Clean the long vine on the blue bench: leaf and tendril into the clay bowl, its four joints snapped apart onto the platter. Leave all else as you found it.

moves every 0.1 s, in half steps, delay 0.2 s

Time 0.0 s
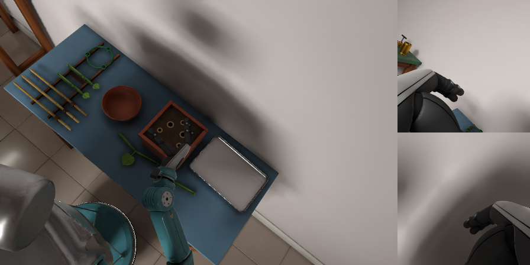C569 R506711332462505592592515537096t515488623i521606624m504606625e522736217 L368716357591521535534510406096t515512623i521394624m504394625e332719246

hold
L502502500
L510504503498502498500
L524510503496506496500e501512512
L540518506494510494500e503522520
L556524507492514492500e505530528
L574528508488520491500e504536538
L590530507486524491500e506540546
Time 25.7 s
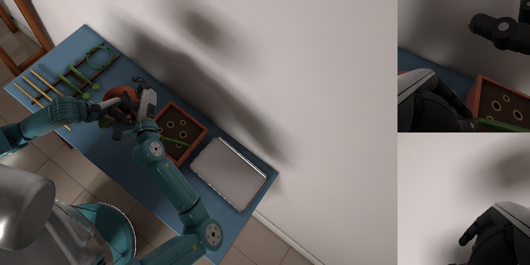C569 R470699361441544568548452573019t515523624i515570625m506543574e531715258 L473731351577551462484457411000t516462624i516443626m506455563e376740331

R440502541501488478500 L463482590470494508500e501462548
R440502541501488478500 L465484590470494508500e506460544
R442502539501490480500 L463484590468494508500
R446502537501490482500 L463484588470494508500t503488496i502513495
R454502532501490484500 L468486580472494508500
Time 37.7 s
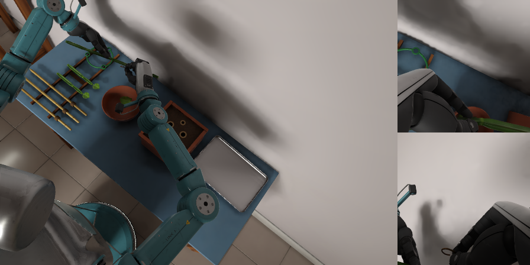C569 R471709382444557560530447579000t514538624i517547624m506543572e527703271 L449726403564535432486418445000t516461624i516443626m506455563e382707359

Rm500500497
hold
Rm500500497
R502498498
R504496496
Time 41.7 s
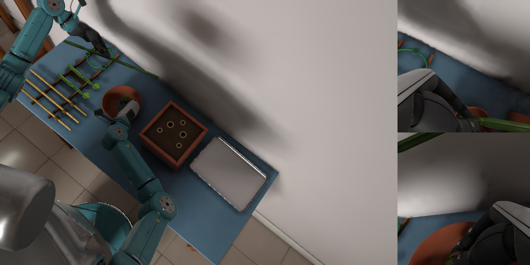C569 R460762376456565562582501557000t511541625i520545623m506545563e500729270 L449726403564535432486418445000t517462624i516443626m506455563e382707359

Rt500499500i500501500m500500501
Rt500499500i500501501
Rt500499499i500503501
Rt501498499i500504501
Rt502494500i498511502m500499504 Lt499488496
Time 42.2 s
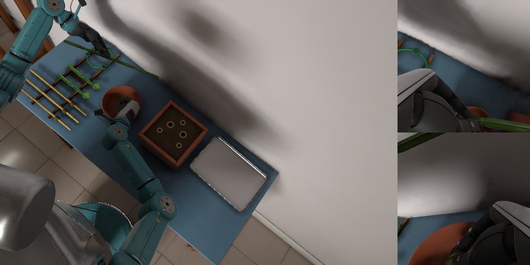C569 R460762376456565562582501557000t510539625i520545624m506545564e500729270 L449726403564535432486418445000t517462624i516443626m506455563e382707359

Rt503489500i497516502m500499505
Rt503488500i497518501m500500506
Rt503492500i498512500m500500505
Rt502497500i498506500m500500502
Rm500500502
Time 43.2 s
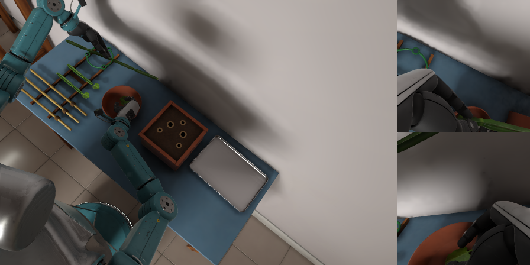C569 R460762376456565562582501557014t515527624i515567626m506544574e500729270 L449726403564535432486418445000t515462624i516443626m506455563e382707359

R500496500t500493500i500507500 L500496500502502498500
R500488500t501492500i500508500 L502492498506504496500
R502474500 L504486496512506493500
R502462498t500497500 L504482496519510489500t502488496
R505452490 L506474494525514487500
R509444480e530486496 L508470492529516486500
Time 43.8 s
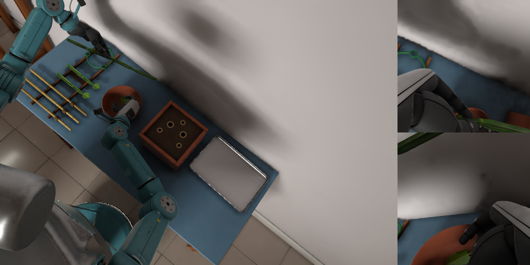C569 R461758376456565562582501557025t515519624i515574626m506543574e502728271 L449724402563537432481422440000t515462624i516443626m506455563e381709358

R520440465502498500500e545486484 L508468492529516484500
R527442449502496500500e554492471 L508468492529516484500
R535444436502496500500e560494459 L509468490529516484500
R542444428502496502500e565492451 L509468490529516484500
R544440426502494502500e567486447 L506468492529516484500
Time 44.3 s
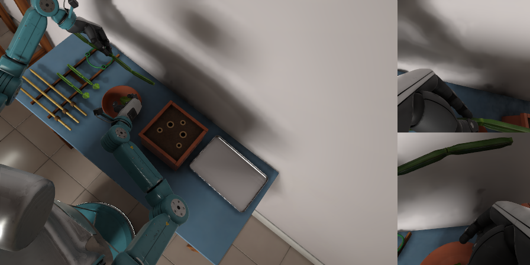C569 R465743367455564562581500559026t515519624i515575626m506543574e513726265 L451716400559546434463443427000t516462624i516443626m506455563e379711357

R546438428502494502500e565480447 L506470492529516484500
R545434440502494500500e560472455 L508468492529518484500
R544428454504494500500e554464463 L508468492531518484500
R545420474504492502500e549456477 L508468492531516484500
R542414492504492502500e543450490 L507470490529516484500
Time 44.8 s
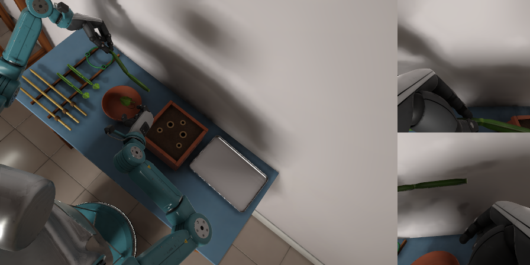C569 R477727349452563561578499562026t515519624i515575626m506543574e530720253 L453708399557555439444471422000t516462624i516443626m506455563e378712356

R538420508504494502500e530452502 L506472492525514485500
R529430516502494502500 L504476494521512487500
R521450515502496502500 L504484494517510491500
R513468511502496500500 L502490496510506495500
R508484506 L502494500504502496500
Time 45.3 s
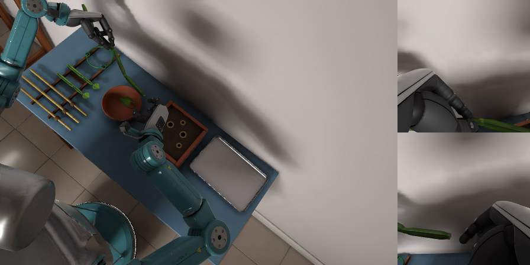C569 R487706349447560560574499567026t515519624i515575626m506543574e537709253 L455701397557562446432499427000t516462624i516443626m506455563e378713356

hold
hold
hold
hold
hold
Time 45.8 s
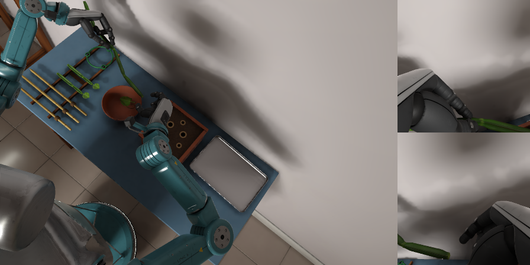C569 R488704350446559560574498568026t515519624i515575626m506543574e537708253 L455700397558562447431502427000t516462624i516443626m506455563e378713356

hold
hold
B500497500
B501490500
B502480500
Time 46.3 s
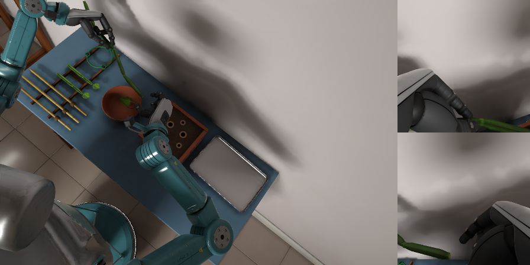C569 R488704350446560560574498568026t515519624i515575626m506543574e538708253 L455700397558562447431501427000t516462624i516443626m506455563e378713356

B502470500
B502461500
B503453499
B504447499
B505441500
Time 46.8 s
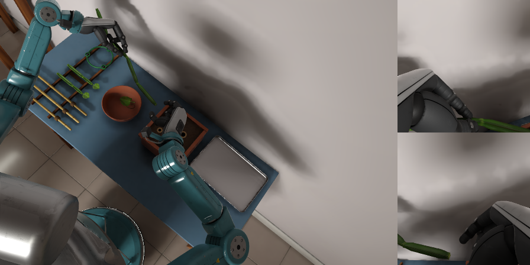C569 R503704341446560560574498568026t515519624i515575626m506543574e553708244 L470700388558562447431502427000t516462624i516443626m506455563e393713347

B505437500
B505434500
B505433499
B505434499
B504436500
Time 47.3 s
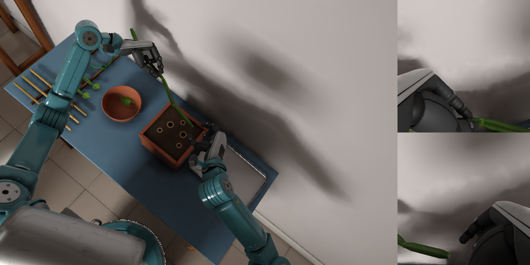C569 R534704323446559560574498567026t515519624i515575626m506543574e583708227 L501700370557562447431501427000t516462624i516443626m506455563e424713329

B504439500
B504443500
B504449499
B503457499
B503465500
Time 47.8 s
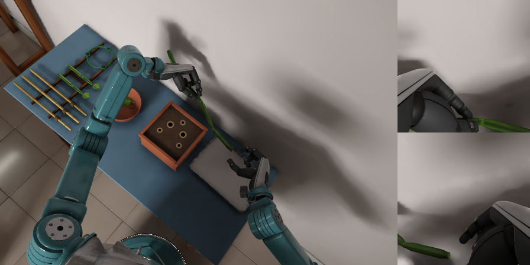C569 R565704305446559560574498567026t515519624i515575626m506543574e612708210 L533700352557562447431501428000t516462624i516443626m506455563e452713313

B502474500
B501483500
hold
hold
hold
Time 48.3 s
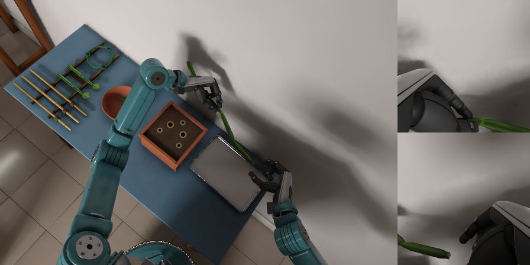C569 R573704300446559560574498567026t515519624i515575626m506543574e623708203 L541700347557562447431501428000t516462624i516443626m506455563e464713306

hold
hold
hold
hold
hold
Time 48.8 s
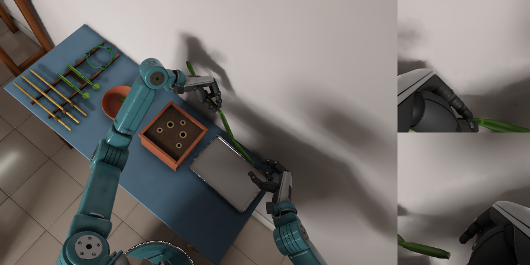C569 R573704300447559560574498567026t515519624i515575626m506543574e622708203 L541700347557562447431501428000t516462624i516443626m506455563e463713307

R491502510t500504500i500496500
R481504523t500506500i500494500
R466506540t500506500i500494500
R455506554498502500500t500505500i500493500
R453504554t500504500i500493500
R460504544t500504500i500493500e467494546
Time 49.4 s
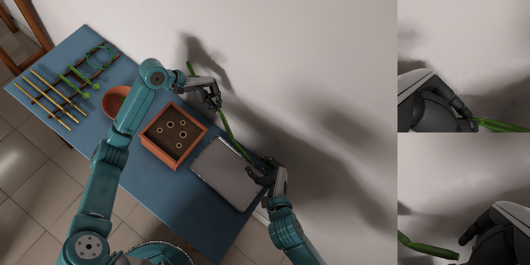C569 R566705308447560560574499567016t515525624i515568626m506543574e617709212 L541700347557562447431501428000t516462624i516443626m506455563e463713307

R474504529t500505500i500493500
R485500517t500505500i501493500
R494500508t500505500i501493500
Rt500505500i501493500
R500500500t500505500i501493499
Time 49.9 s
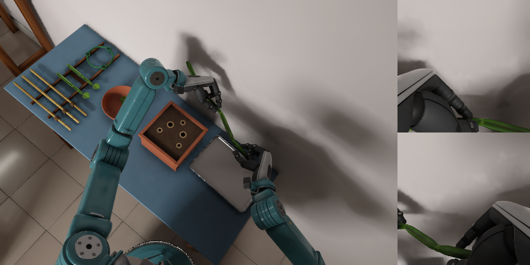C569 R560705315447560560574499567005t515531625i516558626m506543574e611708220 L541700347557562447431501428000t516462624i516443626m506455563e463713307

Rt499501500i500496499
Rt500507498i501492497m500500499
Rt501513495i502487495m500500497
Rt502517494i503483493
Rm500500497
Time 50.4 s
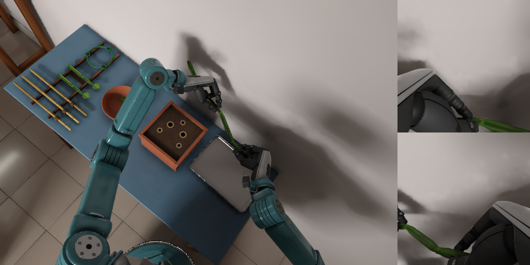C569 R560705315447560560574499567000t515533625i516554626m506543574e611708219 L541700347557562447431501428000t516462624i516443626m506455563e463713307

Rt501516495m500500497 Lt503488496
Rm500500497
Rm500500497
hold
Rm500500497
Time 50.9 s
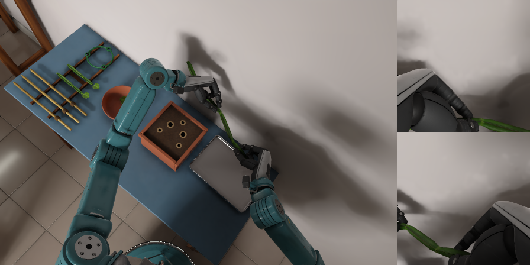C569 R560706315447560560574499567000t515535624i516553626m506544569e611708220 L541700347557562447431501428000t517462624i516443626m506455563e463713307

R500500500502500500500 L500502500498500498500
R500504500508500504500m500500497 L500508502494500496500
R500508500518500509500 L498518502486500493500
R502512500525500513500 L498528502479500489500
R500514500531500518500m500501498 L500536502473500485500
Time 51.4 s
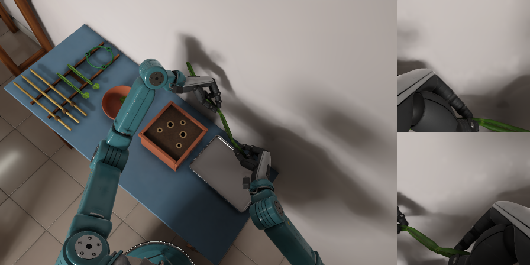C569 R560706315445555563575497567000t515535624i516553626m506544564e611711217 L541702347559558444431500428000t517462624i516443626m506455563e463714306

R498514502533500520500 L500540500471500482500
R498514504533500520500 L502538498471500482500t502485495i503516494
R498514504533500520500 L504538494471500482500t502483493i503519492
R496512504529500518500e466550470 L504534492475500487500t502480492i504522491
R496508504523500513500 L504524492482500491500t503478491i505524489
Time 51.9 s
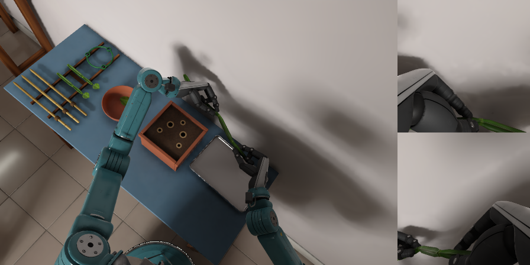C569 R560709316438525575575491565000t515535624i516553626m507545563e606727206 L541710347566532432431492428000t517461624i516443626m506455563e465721302

R500504502514500507500 L500512498490500493500t501485494i503517493
L500506500t501489496i502513495
hold
hold
hold
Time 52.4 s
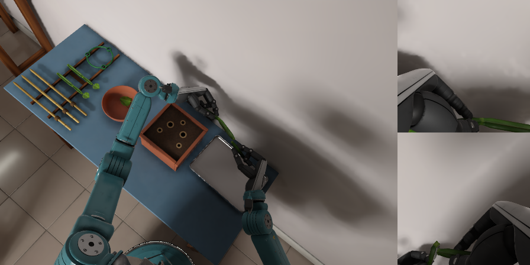C569 R559709316437513577576489564000t515535624i516553626m507545563e602732204 L541713346567523430430490429000t517462624i516444626m506455563e466723300

hold
hold
hold
hold
Rt503515495
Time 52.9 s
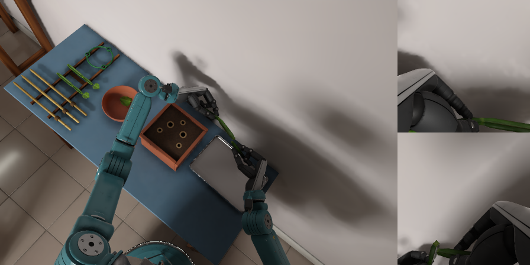C569 R559709316437513577576489564000t515535624i516553626m507545563e602732204 L541713346567523430430490429000t517462624i516444626m506455563e466723300

hold
hold
R502502494 L502498498
R509506488500502500500 L504496494502500502500
R517516483496504500500 L507494490506500504500
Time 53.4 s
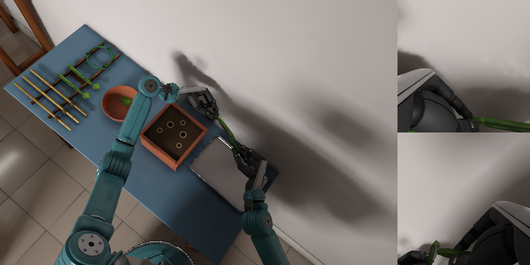C569 R559709316437513577576489564000t515535624i516553626m507545563e602732203 L541713346567523430430490429000t517462624i516444626m506455563e466723300

R523532481492506498500 L507494488508500504500
R529552484486510495500 L509490484508500504500
R535570488480514495500e505506476 L513488483510500507500
R538582492476518493500e503506482 L515486479514500507500
R538590498474518493500e495508490 L517484475516500509500
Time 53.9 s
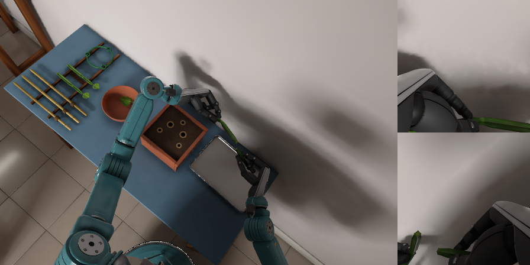C569 R566720312443522579580493559000t515535624i516553626m507545563e603734197 L544711343566531432430491429000t517462624i516444626m506455563e465724299

R538596500474520493500e488512493 L520482471516500509500
R538596500474520493500 L522480471518500509500
R538594500472520491500 L522480469517500511500
R534592500472518491500 L520480469517500511500
R530586502478516493500e485506509 L520480471516500509500
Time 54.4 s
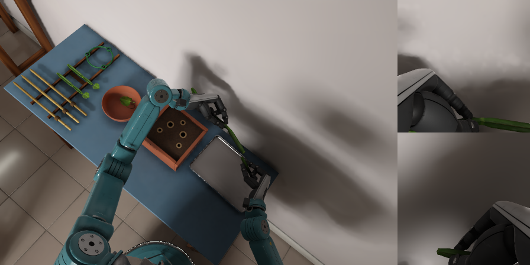C569 R577746312460545580589499545000t515535624i516553626m507545563e600737195 L549707336563546438431496428000t517462624i516444626m506455563e465724299

R526578501482514495500 L519482473514500509500
R518564501488510497500 L517486477514502509500
R510554501492506498500 L513488479512502507500
R504542500 L511490483510500505500
R500532500 L509492486508500504500
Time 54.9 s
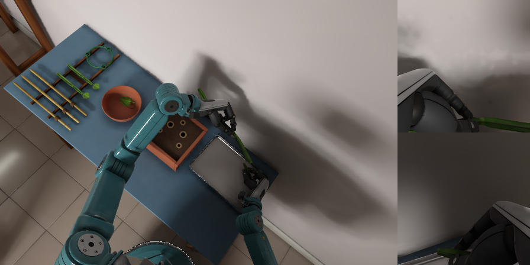C569 R583765312471557576593501536000t515535624i516553626m507545563e596739197 L553704329558559444431500428000t517462624i516444626m506455563e467722301

R500522500 L507494490506500504500
R500514500 L504494494
hold
hold
R500500500
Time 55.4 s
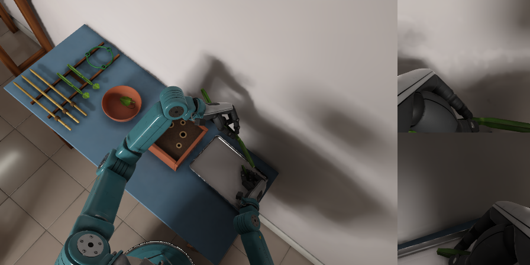C569 R583771312471558576594500535000t515535624i516553626m507545563e593740197 L555702327557563447431501428000t517462624i516444626m506455563e468721301

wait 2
Rt501508497i501492497
Rt501500500i500499500
Rt500499500i500501500
Rt500499500i500501500
Rt500498500i500502500
Rt500498500i500503500
